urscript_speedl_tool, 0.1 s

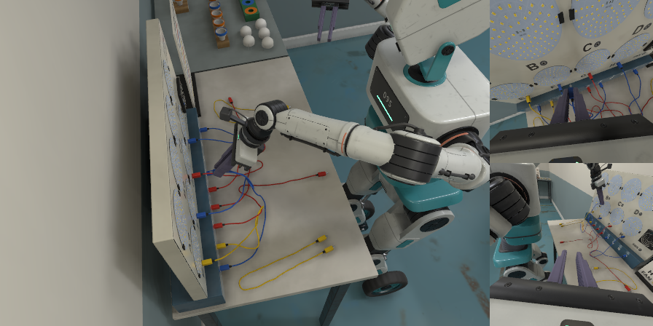R 219 779 1094, -22 49 -84, -97 0 25, 24. L -133 800 562, -57 82 3, 5 0 100, 12. Base. Camera 1087, -6 81 59, 100 8 0

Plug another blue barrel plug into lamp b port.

speedl(in_tool([0.000, 0.000, 0.000, 0.00, 0.00, 0.00]), a=5) # right
rq_move(207) # right
speedl(in_tool([0.170, -0.133, -0.012, 0.41, 0.01, -0.60]), a=5) # left
rq_move(255) # left
set_base([0.000, 0.000, 0.00])
